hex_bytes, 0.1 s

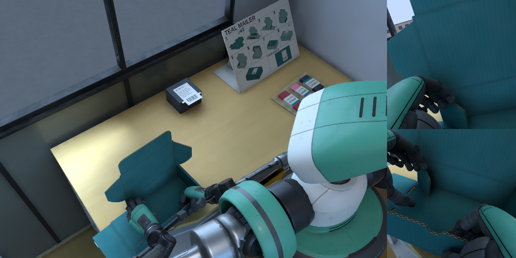R -33 1174 561, -32 89 -32, -66 2 75, 0, tips 16 41 123, 21 53 124, 4 53 124, -12 54 120, -27 53 109. L -163 1140 555, -3 82 57, 76 39 -53, 62, tips 15 -8 124, 21 -85 125, 4 -85 125, -12 -86 122, -28 -88 109. Base. Camera 1205, 0 78 62, 100 0 0

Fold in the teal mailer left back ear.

800800800800800800FFF8008008008008008008008008008008008008008008007D882974373F86883D59B800800800800800800800800800800800800800800800800800800
